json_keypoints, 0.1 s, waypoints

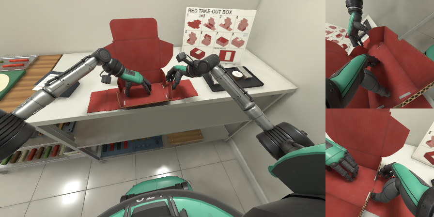R 563 -139 49, -1 47 -88, 100 4 1, 61, tips 15 9 124, 21 85 126, 4 85 125, -12 85 122, -27 84 111. L 554 24 16, 1 -2 -100, -2 100 -2, 94, tips 15 8 124, 21 -101 125, 4 -102 125, -12 -102 122, -28 -101 104. Base. Head -11 46. Camera 130 -15 428, 59 -13 -79, -18 -98 2
{"right": {"points": [564.2, -195.6, 154.9, 523.0, -140.7, 48.4, 604.0, -137.8, 49.4], "thumb": [15.2, 8.9, 124.3], "index": [21.0, 85.4, 125.7], "middle": [4.1, 84.6, 125.4], "ring": [-12.3, 84.9, 121.7], "little": [-27.1, 84.3, 110.6]}, "left": {"points": [553.7, 26.0, 136.0, 553.4, 80.7, 14.9, 555.3, -33.5, 17.2], "thumb": [15.1, 7.9, 124.3], "index": [20.9, -101.3, 125.3], "middle": [3.9, -101.5, 125.1], "ring": [-12.5, -102.2, 122.0], "little": [-28.3, -101.3, 104.0]}, "base": [0.0, 0.0, 0.000], "head": [-0.185, 0.797]}

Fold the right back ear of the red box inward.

{"right": {"points": [567.4, -174.7, 156.0, 526.5, -119.8, 49.8, 605.9, -116.6, 50.5], "thumb": [15.2, 9.1, 124.3], "index": [21.6, 82.1, 126.2], "middle": [4.1, 84.1, 125.9], "ring": [-12.4, 84.7, 121.7], "little": [-27.9, 87.1, 109.6]}, "left": {"points": [554.5, 25.4, 130.2, 554.1, 81.8, 9.6, 555.0, -33.5, 10.8], "thumb": [15.5, 7.1, 124.9], "index": [20.9, -101.2, 125.3], "middle": [3.7, -104.7, 125.0], "ring": [-12.4, -102.3, 122.0], "little": [-28.3, -101.3, 104.2]}, "base": [-0.1, 0.2, 0.000], "head": [-0.188, 0.797]}
